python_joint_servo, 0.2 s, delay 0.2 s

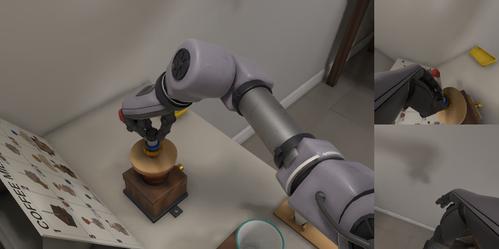R joints -43 117 121 20 -28 99, 487 -386 1169, 0 0 -100, 100 0 0, 96, tips 15 -12 123, 26 105 124, 5 106 125, -16 106 122, -40 102 103. L joints -26 28 116 -1 -59 45, 349 424 970, -1 1 -100, -90 -44 0, 18, tips 15 -30 124, 22 -62 125, 5 -64 126, -12 -41 57, -27 -39 53. Torso joints 725. Base. Camera -80 621 1455, 60 -38 -70, -52 -85 2
right.servo_j([-0.742, 2.039, 2.112, 0.356, -0.483, 1.728])
right.gripper.move(0.096)
right.move_thumb(0.015, -0.012, 0.123)
right.move_index(0.026, 0.105, 0.124)
right.move_middle(0.005, 0.106, 0.125)
right.move_ring(-0.016, 0.106, 0.122)
right.move_little(-0.040, 0.102, 0.103)
left.servo_j([-0.452, 0.489, 2.018, -0.014, -1.038, 0.790])
left.gripper.move(0.018)
left.move_thumb(0.015, -0.030, 0.124)
left.move_index(0.022, -0.062, 0.125)
left.move_middle(0.005, -0.064, 0.126)
left.move_ring(-0.012, -0.041, 0.057)
left.move_little(-0.027, -0.039, 0.053)
torso.move(0.725)
base.move(0.000, 0.000, 0.000)

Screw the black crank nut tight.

right.servo_j([-0.741, 2.038, 2.113, 0.358, -0.485, 1.724])
left.servo_j([-0.550, 0.890, 1.994, 0.770, -0.674, -0.029])
left.gripper.move(0.003)
left.move_thumb(0.016, -0.047, 0.119)
left.move_index(0.021, -0.055, 0.122)
left.move_middle(0.005, -0.054, 0.122)
left.move_ring(-0.012, -0.042, 0.056)
left.move_little(-0.027, -0.040, 0.051)
